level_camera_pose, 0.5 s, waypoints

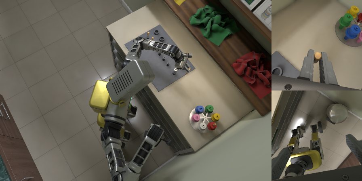R 98 1193 137, 0 100 0, -24 0 -97, 110. L 392 1418 647, 63 71 -32, -45 0 -89, 12. Base. Camera 1666, 1 95 32, 100 -1 0
R524798284500600500476500403110 L598854412563571468455500411012 B500500500

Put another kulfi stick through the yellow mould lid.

L625854374564571470457500410000
